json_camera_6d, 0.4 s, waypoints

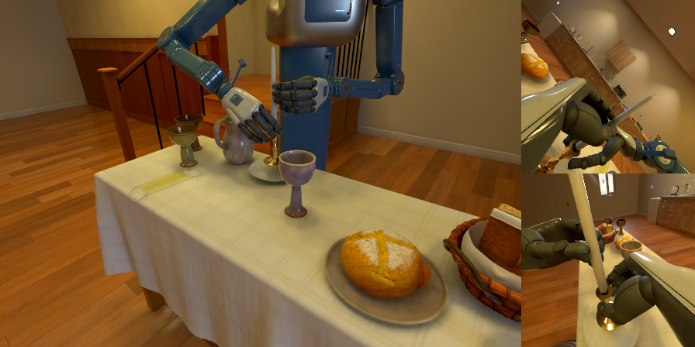R 43 -157 990, 63 55 54, 35 43 -84, 29, tips 21 40 176, 30 94 179, 6 85 178, -17 84 173, -39 87 155. L 57 -283 927, -100 5 -8, -9 -42 91, 10, tips 21 -50 176, 29 -81 178, 6 -81 177, -18 -79 173, -39 -79 155. Camera 492, -3 -89 -46
{"right": {"position": [0.043, -0.157, 0.990], "rotation": [0.692, -0.718, -0.079, 0.346, 0.426, -0.836], "gripper": 0.029, "thumb": [0.021, 0.040, 0.176], "index": [0.030, 0.094, 0.179], "middle": [0.006, 0.085, 0.178], "ring": [-0.017, 0.084, 0.173], "little": [-0.039, 0.087, 0.155]}, "left": {"position": [0.057, -0.283, 0.927], "rotation": [-0.014, -0.908, -0.418, -0.090, -0.415, 0.905], "gripper": 0.010, "thumb": [0.021, -0.050, 0.176], "index": [0.029, -0.081, 0.178], "middle": [0.006, -0.081, 0.177], "ring": [-0.018, -0.079, 0.173], "little": [-0.039, -0.079, 0.155]}}

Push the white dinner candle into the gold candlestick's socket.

{"right": {"position": [0.042, -0.157, 0.991], "rotation": [0.695, -0.715, -0.076, 0.345, 0.425, -0.837], "gripper": 0.014, "thumb": [0.025, 0.065, 0.169], "index": [0.029, 0.077, 0.173], "middle": [0.006, 0.079, 0.175], "ring": [-0.018, 0.084, 0.173], "little": [-0.039, 0.087, 0.155]}, "left": {"position": [0.057, -0.280, 0.928], "rotation": [-0.015, -0.908, -0.418, -0.091, -0.415, 0.905], "gripper": 0.000, "thumb": [0.021, -0.075, 0.167], "index": [0.028, -0.064, 0.171], "middle": [0.006, -0.074, 0.174], "ring": [-0.017, -0.077, 0.172], "little": [-0.039, -0.079, 0.155]}}
